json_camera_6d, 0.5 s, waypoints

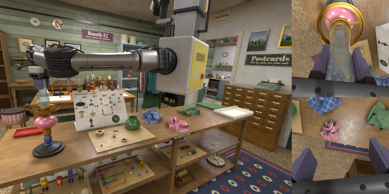R 189 -370 1353, -6 97 23, 58 -15 80, 94. L -544 -57 758, -6 97 23, -1 -23 97, 36. Base. Camera 524, 6 -97 -23
{"right": {"position": [0.189, -0.370, 1.353], "rotation": [-0.810, -0.177, 0.559, 0.584, -0.154, 0.797], "gripper": 0.094}, "left": {"position": [-0.544, -0.057, 0.758], "rotation": [-0.998, -0.053, -0.019, -0.006, -0.233, 0.972], "gripper": 0.036}, "base": [0.000, 0.000, 0.000]}

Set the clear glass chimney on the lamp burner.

{"right": {"position": [0.190, -0.370, 1.353], "rotation": [-0.810, -0.177, 0.559, 0.584, -0.154, 0.797], "gripper": 0.094}, "left": {"position": [-0.544, -0.055, 0.760], "rotation": [-0.998, -0.054, -0.020, -0.007, -0.233, 0.973], "gripper": 0.052}, "base": [0.000, 0.000, 0.000]}
